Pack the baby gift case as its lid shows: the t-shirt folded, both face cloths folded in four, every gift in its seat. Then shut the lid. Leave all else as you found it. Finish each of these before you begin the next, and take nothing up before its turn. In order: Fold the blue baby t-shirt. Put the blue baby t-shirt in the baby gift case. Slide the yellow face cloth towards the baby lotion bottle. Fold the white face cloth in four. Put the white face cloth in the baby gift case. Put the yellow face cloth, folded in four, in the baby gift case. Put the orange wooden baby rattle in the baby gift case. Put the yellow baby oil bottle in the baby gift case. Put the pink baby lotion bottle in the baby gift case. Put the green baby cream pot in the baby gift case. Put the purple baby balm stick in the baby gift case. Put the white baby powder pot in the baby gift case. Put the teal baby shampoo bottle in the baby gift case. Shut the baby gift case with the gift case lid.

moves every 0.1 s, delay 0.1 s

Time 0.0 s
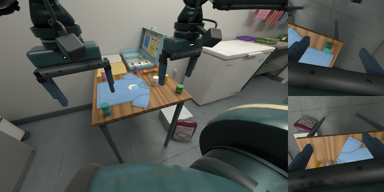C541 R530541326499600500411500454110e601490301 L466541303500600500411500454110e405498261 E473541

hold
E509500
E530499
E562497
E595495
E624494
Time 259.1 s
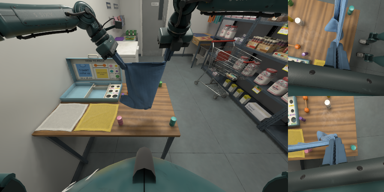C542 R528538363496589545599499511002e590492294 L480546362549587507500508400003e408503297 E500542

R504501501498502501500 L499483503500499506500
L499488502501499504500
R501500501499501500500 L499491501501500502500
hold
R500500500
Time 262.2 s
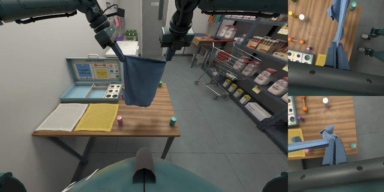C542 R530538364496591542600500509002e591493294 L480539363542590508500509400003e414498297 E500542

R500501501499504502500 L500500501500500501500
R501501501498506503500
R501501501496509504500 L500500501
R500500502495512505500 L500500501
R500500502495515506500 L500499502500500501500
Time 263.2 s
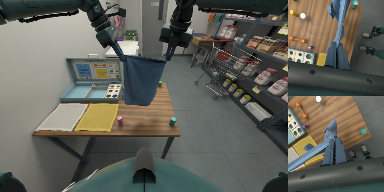C542 R530538365493595529593517467002e587494297 L480539365540591509500510400003e416497298 E500542

R500501503494516508500 L500500502
R500501503494517508500 L500499502501500501500
R500500502494517507500e495500503 L500500502
R500500502494517507500 L500500502500500501500
R500500503494517506500 L500500502500499501500
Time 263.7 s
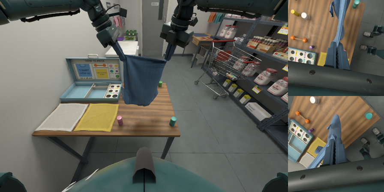C542 R529539367487597521575524438002e585495299 L480539366538592509500510401003e417497298 E500542

R500501503493517505500 L500500502501499502500
R500501502494518504500 L499500502
R501500502494518503500 L499500502
R502499502494518502500 L499500502500500501500
R501500502494518501500 L500500503501500502500
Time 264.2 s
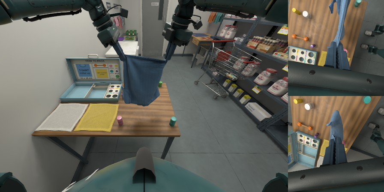C542 R529539368485598514549520415002e582496300 L480539367536593510501511401003e418497299 E500542

R501500501494519500500 L499500503501500502500
R502500502494519501500 L499500502
R501500502494518501500 L499500502501500501500
R501500502494518501500 L499501503501500502500
R501500501494518500500 L499500503
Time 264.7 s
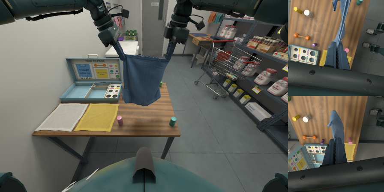C542 R530539369487599508517510402002e577497302 L480539368534593512500513401003e420497299 E500542

R502500501494518501500 L499500503500500501500
R501500501494517501500 L499500502501500501500
R501500502495514501500 L500500502501500502500
R501500501496511500500 L500500502
R500500501497508500500
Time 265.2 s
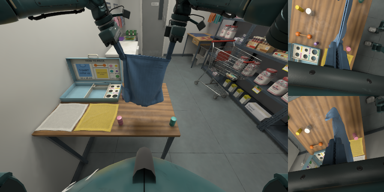C542 R530539370486599501487500401002e573498304 L479539370531594513500514401003e421496299 E500542

R500500500498506500500
hold
R501500500
hold
hold
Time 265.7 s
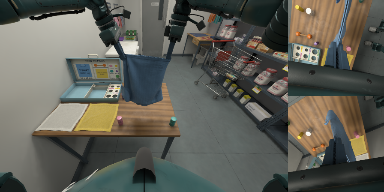C542 R530539370486599500480497402002e572498304 L479540370531594513500514401003e422496300 E500542

hold
hold
hold
hold
hold
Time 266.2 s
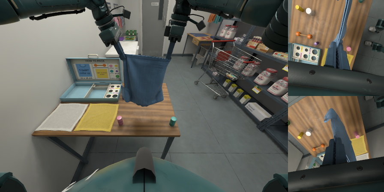C542 R530539370486599500480497402002e572498304 L479540370531594513500514401003e422496300 E500542

B505500500
B516500500
B531499500
B545499500
B554499500
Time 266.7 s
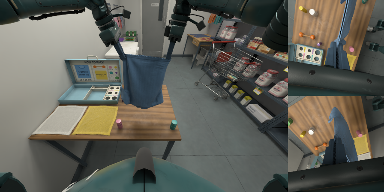C542 R530538370486599501480498402002e572498303 L479539370531594513500514401003e422496298 E500542

B558499500
B558498500
B553498501
B543499501
B530500500
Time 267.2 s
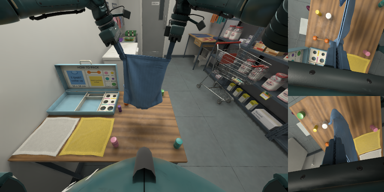C542 R530539370486599500480497402002e571498301 L479540370531594513500513401003e421496297 E500542

B515500500
hold
hold
hold
hold
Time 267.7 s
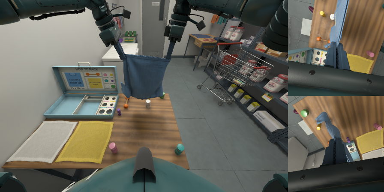C542 R530538370486599500480497402002e572498305 L479539370531594513500514401003e422496300 E500542

hold
hold
hold
hold
hold
